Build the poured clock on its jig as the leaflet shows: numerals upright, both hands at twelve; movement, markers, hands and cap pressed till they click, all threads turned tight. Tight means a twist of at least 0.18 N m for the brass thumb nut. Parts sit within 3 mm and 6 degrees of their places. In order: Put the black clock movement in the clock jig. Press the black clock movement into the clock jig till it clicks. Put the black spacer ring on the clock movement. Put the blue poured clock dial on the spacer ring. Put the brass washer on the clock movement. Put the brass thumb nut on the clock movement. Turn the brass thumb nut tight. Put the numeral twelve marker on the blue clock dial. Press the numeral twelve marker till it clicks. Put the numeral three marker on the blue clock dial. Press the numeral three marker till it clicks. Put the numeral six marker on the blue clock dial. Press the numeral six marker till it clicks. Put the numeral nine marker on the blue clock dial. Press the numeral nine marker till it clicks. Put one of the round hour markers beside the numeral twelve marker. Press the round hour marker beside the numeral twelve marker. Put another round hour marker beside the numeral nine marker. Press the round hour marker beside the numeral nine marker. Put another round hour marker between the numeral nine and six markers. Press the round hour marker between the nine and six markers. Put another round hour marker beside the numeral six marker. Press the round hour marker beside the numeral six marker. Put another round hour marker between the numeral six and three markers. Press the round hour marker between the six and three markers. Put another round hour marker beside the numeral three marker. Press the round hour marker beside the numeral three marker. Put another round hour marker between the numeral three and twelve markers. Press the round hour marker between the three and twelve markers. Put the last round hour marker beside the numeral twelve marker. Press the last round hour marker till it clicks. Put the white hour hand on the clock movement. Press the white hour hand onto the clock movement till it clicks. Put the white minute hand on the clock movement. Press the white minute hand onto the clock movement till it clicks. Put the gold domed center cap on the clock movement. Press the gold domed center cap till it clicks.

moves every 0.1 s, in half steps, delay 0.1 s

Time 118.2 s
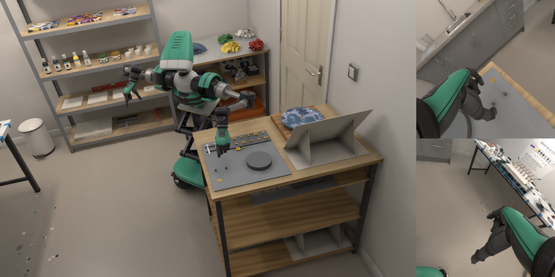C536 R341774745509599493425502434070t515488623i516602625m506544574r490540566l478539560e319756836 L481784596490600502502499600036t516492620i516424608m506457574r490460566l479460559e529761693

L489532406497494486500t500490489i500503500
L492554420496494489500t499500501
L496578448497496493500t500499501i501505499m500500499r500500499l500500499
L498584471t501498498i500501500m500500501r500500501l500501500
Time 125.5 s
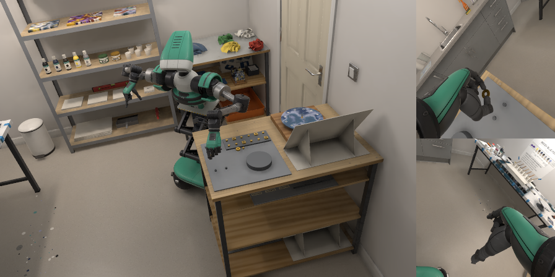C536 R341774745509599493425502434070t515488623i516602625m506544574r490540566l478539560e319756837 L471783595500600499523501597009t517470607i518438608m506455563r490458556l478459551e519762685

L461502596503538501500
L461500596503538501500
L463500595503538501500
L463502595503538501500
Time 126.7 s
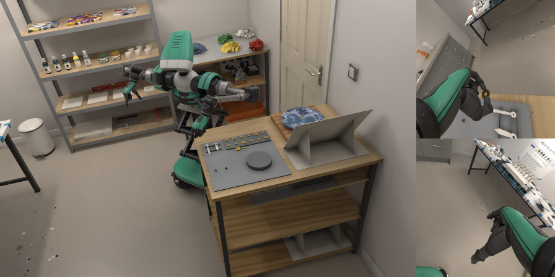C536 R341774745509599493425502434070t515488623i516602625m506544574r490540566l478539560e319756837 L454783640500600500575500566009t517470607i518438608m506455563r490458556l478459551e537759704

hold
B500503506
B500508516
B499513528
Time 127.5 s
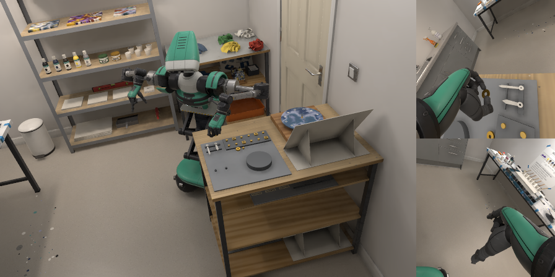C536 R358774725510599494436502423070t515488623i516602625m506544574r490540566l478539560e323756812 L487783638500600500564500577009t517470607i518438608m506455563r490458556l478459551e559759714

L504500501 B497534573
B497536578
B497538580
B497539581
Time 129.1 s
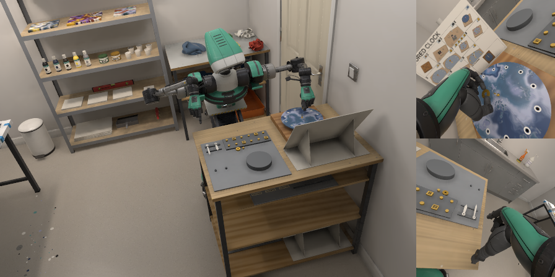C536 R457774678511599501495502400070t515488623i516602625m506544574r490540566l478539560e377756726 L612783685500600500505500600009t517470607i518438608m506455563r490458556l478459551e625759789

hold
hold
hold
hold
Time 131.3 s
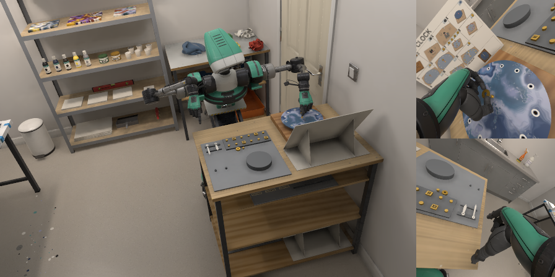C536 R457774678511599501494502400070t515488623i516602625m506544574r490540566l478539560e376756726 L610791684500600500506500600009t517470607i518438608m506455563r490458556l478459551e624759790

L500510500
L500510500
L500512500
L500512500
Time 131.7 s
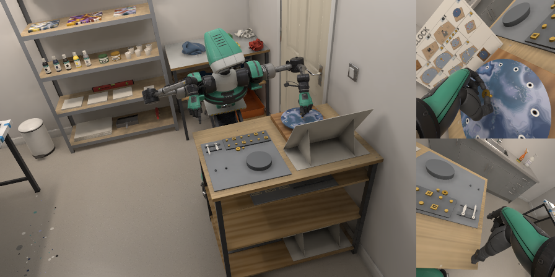C536 R457774678511599501494502400070t515488623i516602625m506544574r490540566l478539560e376756726 L610793684500600500506500600009t517470607i518438608m506455563r490458556l478459551e624759791

L500510500
L499510502
L499510502
L499508502
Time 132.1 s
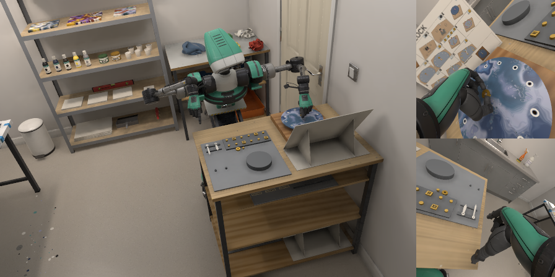C536 R457774678511599501494502400070t515488623i516602625m506544574r490540566l478539560e376756726 L610796684500600500506500600009t517470607i518438608m506455563r490458556l478459551e624759791

hold
L498504499
hold
L499504497
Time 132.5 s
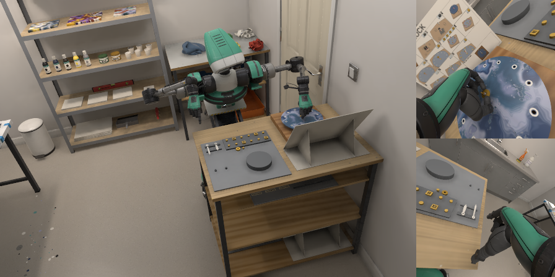C536 R457774678511599501494502400070t515488623i516602625m506544574r490540566l478539560e376756726 L610796684500600500506500600009t517470607i518438608m506455563r490458556l478459551e624759791

L501502498
L503500499
Lt499497497i501505498l500500499
L501500503
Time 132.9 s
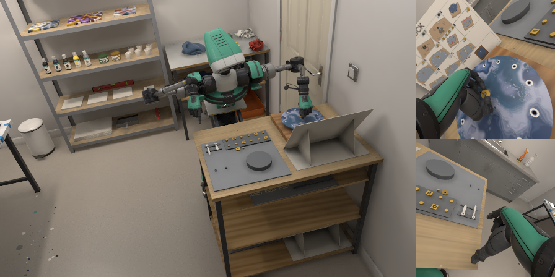C536 R457774678511599501494502400070t515488623i516602625m506544574r490540566l478539560e376756726 L610797684500600500506500600009t518470607i518438608m506455563r490458556l478459551e624759791

hold
hold
L499502502
L500504500
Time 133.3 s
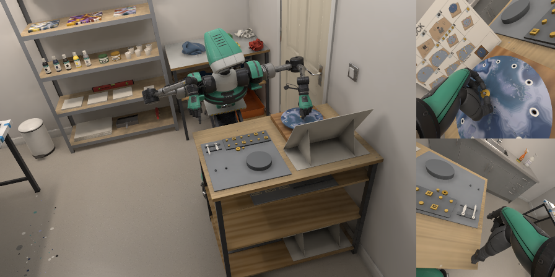C536 R457774678511599501494502400070t515488623i516602625m506544574r490540566l478539560e376756726 L610797684500600500506500600009t517470606i518437609m506455563r489457556l478458551e624759791

L500508500
L501510498
L500508500
hold
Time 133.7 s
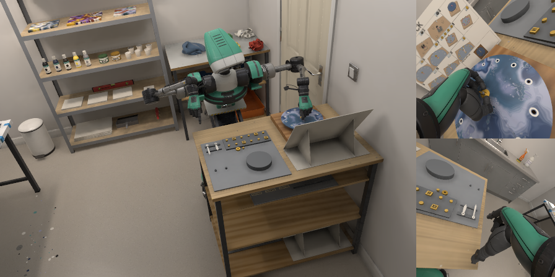C536 R457774678511599501495502400070t515488623i516602625m506544574r490540566l478539560e376756726 L610799684500600500506500600009t517470606i518437609m506455563r489457556l478458551e624759791

hold
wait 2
Lt500498499i501504498
Lt500499499i500502499
Lt500501500i500499500
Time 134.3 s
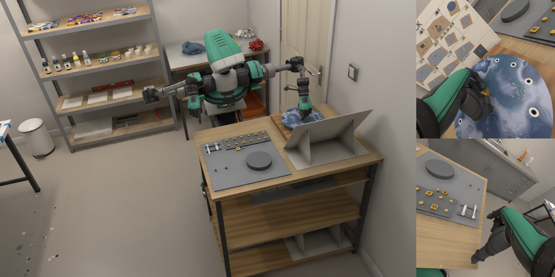C536 R457774678511599501494502400070t515488623i516602625m506544574r490540566l478539560e376756726 L610799684500600500506500600009t517470606i518437609m506455563r489457556l478458551e624759791

Lt500502500
Lt500503500i500497500
Lt500503500
L500498500t499505501i499492500m500501502r500501502l500501501
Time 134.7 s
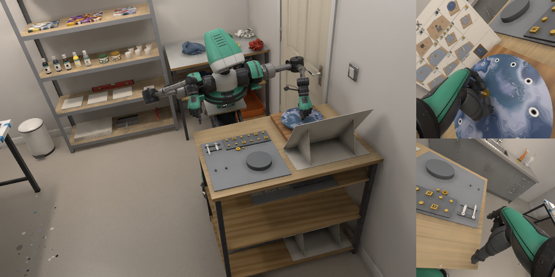C536 R457774678511599501494502400070t515488623i516602625m506544574r490540566l478539560e376756726 L610799684500600500506500600011t517472606i518436608m506455563r489457556l478458551e624759791

Lt500504500i499492499m500501505r501503503l501503503
Lt500503500i499494499m500502507r500502506l500501504
Li499499500m500501507l501501503
L500496500i500501500m500500503r500500503l501500505
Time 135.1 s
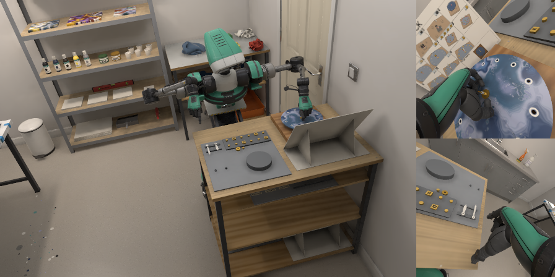C536 R457774678511599501494502400070t515488623i516602625m506544574r490540566l478539560e376756726 L610799684500600500506500600019t517477606i517427608m506457569r490460560l478460554e624759791

L500478500i500502500m500500503r500500502
L500458500m500499504r500500502l500500503
L500452500r500500502l500500502
L498458499m500500501r500500502
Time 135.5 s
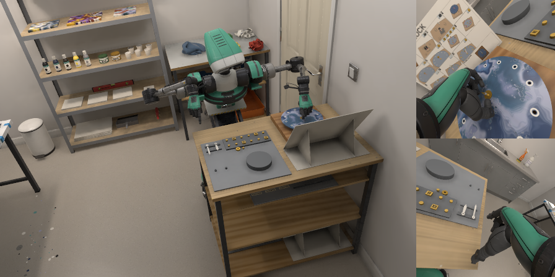C536 R457774678511599501494502400070t515488623i516602625m506544574r490540566l478539560e376756726 L610793684500600500506500600019t517477606i517429608m506457574r490460564l478461558e624759790

L497476501r500500502
L500490500
hold
hold
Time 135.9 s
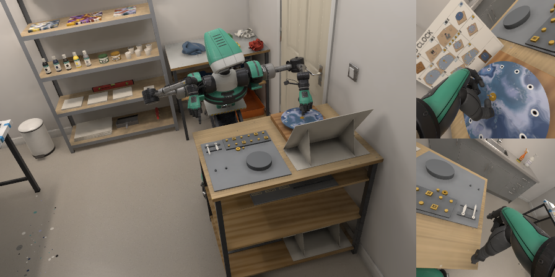C536 R457774678511599501495502400070t515488623i516602625m506544574r490540566l478539560e376756726 L610789684500600500506500600019t517477606i517429608m506457574r490460566l478461559e624759790

hold
Lt500502504i500496506m500500505
Lt501511514i501486515m499495523
Lt502523517i503474516m498473543
Lt498530511i506475509m499448543
Lt498523503i506483501m501446525
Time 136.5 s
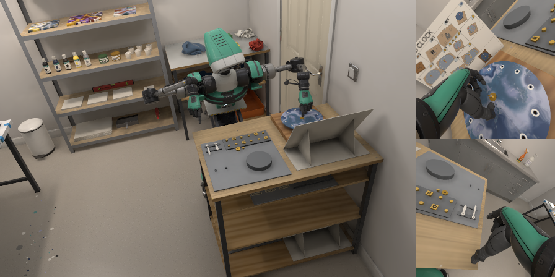C536 R457774678511599501495502400070t515488623i516602625m506544574r490540566l478539560e376756726 L610789684500600500506500600042t518489620i517412623m505451601r490460566l478461559e624759790

Lt498512499i504492499m502467506
Lt499504499m501484499
hold
R494500499 L494500499500502500500t499497501i500506501m500503500
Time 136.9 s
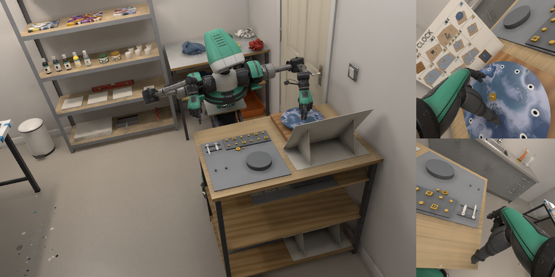C536 R457774678511599501494502400070t515488623i516602625m506544574r490540566l478539560e376756726 L610789684500600500506500600096t516512623i523394624m506397625r490460566l478461559e624759790

R470498493499502502500 L469500486500508500500t500491501i500511501m500512500
R440494483500502504500 L438498471500516500500t500488501i500512500m500513500
R415494473500504504500 L413498459500522500500t500488500i500512500m501512500
R401494471500504504500 L400498453500524500500t500489500i500512500m501512500
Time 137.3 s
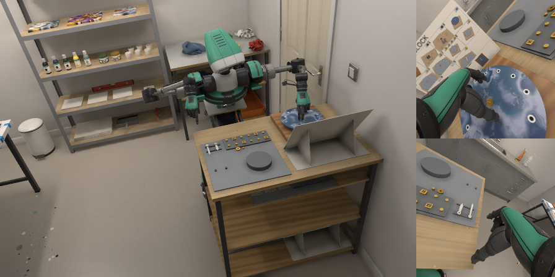C536 R451773676510600501494502400070t515488623i516602625m506544574r490540566l478539560e375758731 L604789681500600500512500599083t515503625i523405625m506405625r490460566l478461559e625760785

R395492470499504506500 L397500451500524500500t500488500i500513500m500512500
R395492470499504506500 L397500451500524500500t500487500i500512500m500512500e495514412
R395492468499504506500e492518545 L397500451500526500500t500489500i500505500m500505500
R395492468499504506500 L397498451498526499500t500497500i500504500m500505500
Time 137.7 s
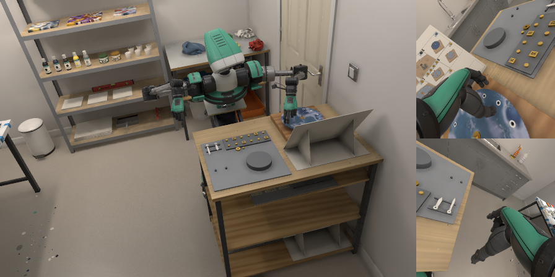C536 R430772670506600501491502400070t515488623i516602625m506544574r490540566l478539560e371761745 L582789672500600500529500596052t515488624i523421625m506420625r490460566l478461559e625764768

R397494469499504506500 L397502451500526500500t500497500
R403492472498506508500 L399498452499524502500t500500499i500501500m500501500e468506408
R418494477 L399500452499524502500t500494499i500503499m500502499r500500499l501500499e462502411
R437494484498502504500 L399498452498526499500t500499500i501500500m500501500r500500501l501500500
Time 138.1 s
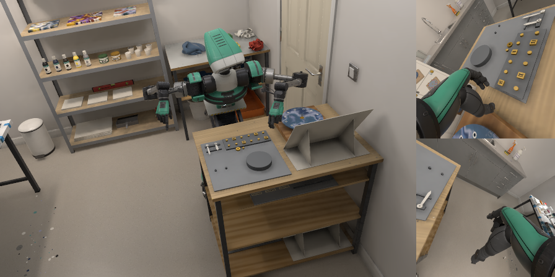C536 R408770664502600501488501401070t515488623i516602625m506544574r490540566l478539560e371763751 L561789662500600501546499589043t515483624i523425625m506425625r490460566l478461559e620767747

R465496490498502504500 L399500452498526499500t500496500i500502500m500502500r500500499
L399500452497524501500t500501501i500500501m500500501r500500501
R500500500 L399500452499524502500
L399500452499526502500t500501500i500499500m500499500e428494424
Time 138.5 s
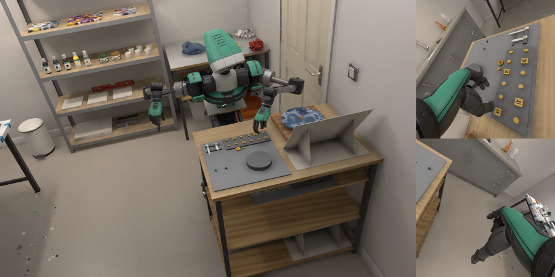C536 R399770661500600500486500401070t515488623i516602625m506544574r490540566l478539560e371763752 L539789652500600500562499579038t515480624i524426625m506426625r490460566l479461559e608768729

L397504451497528501500e424492431
L400510453497526501500
L413530459497522501500
L431550468497516501500
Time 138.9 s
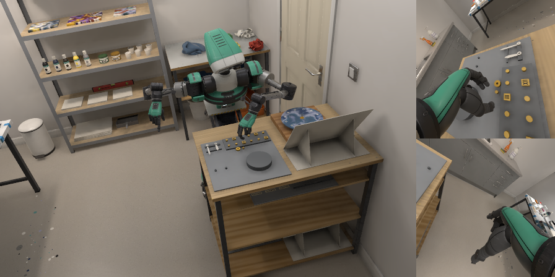C536 R399770661500600500486500401070t515488623i516602625m506544574r490540566l478539560e371764752 L517790642500600501576499565040t515481624i524426625m506425625r490460566l479461559e592767715

L460556481500508500500
L486546491
L501528498
L502514501
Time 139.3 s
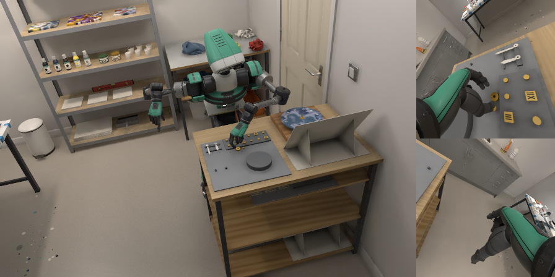C536 R399770661500600500486500401070t515488623i516602625m506544574r490540566l478539560e371764752 L507800638501600501580499559040t515481624i524426625m506425625r490460566l479461559e583771710

hold
hold
hold
hold
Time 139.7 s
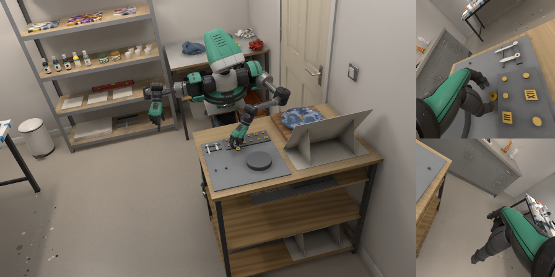C536 R400770661500600500486500401070t515488623i516602625m506544574r490540566l478539560e371764752 L508802638500600500580500560040t515481624i524426625m506425625r490460566l479461559e584772710

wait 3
L502504501
L501508503
L499510502
L499510502
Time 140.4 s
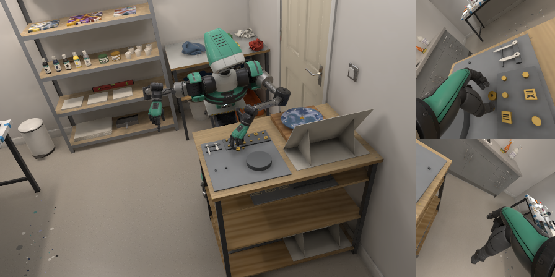C536 R400770661500600500486500401070t515488623i516602625m506544574r490540566l478539560e371764752 L508803638500600500580500560040t515481624i524426625m506425625r490460566l479461559e584772711

L500510500
L502510501
L502510501
L501510503
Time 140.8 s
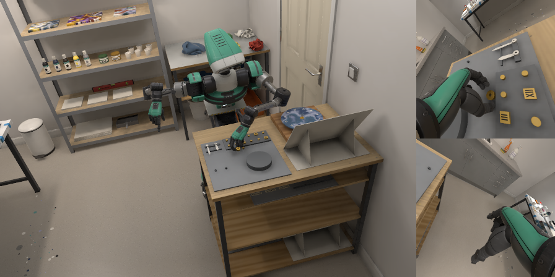C536 R400770661500600500486500401070t515488623i516602625m506544574r490540566l478539560e371764752 L508805638500600500580500560040t515481624i524426625m506425625r490460566l479461559e584773711

L499510502
L499510502
L500500500
hold
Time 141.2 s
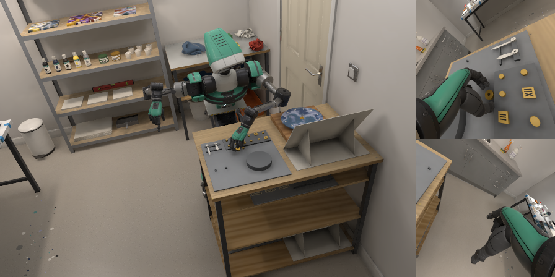C536 R400769662500600500486500401070t515488623i516602625m506544574r490540566l478539560e371764752 L508806638501600500580499560040t515480624i524426625m506425625r490460566l479461559e584774711

hold
hold
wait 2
Lt500498500i500503500m500503500
Lt500492500i500508500m500508500
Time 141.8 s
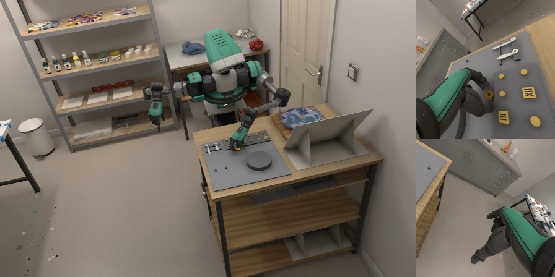C536 R400770661500600500486500401070t515488623i516602625m506544574r490540566l478539560e371764752 L508806638500600500580499560040t515481624i524426625m506426625r490460566l479461559e584774711

Lt500488500i500512500m500512500
L499500502t500489500i500511500m500511500
Lt500497500i500506500m500505500
Lt500497500i500503500m500503500
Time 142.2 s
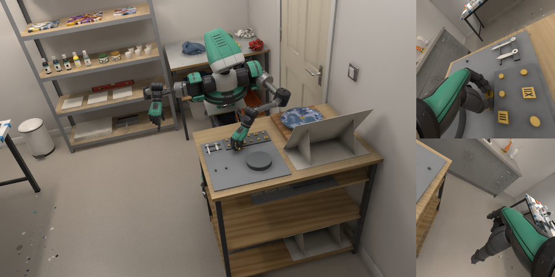C536 R400770661500600500486500401070t515488623i516602625m506544574r490540566l478539560e371764752 L508807638500600500580499560016t515470624i524438626m506438625r490460566l479461559e584774711

Lt500501500m500501500
Lt500496499i500503499m500503499r500500499l500500499
Lt500491498i499505499m500505498r500500497l500500498
Li499505499m500506498l500500497
